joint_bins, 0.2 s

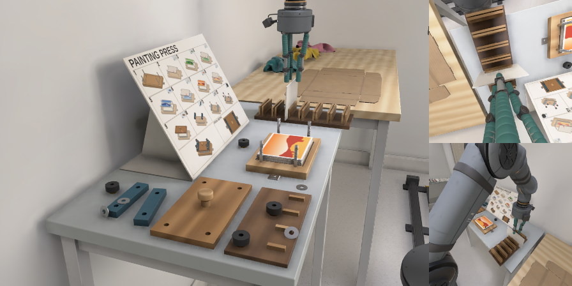R joints -16 12 38 88 -17 63 138, 622 73 130, 0 0 -100, -48 88 0, 26. Torso joints 731. Base. Camera 372 1311 416, 35 -86 -37, -93 -37 -2

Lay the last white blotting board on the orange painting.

127 129 132 132 131 119 130 52 128 128 128 128
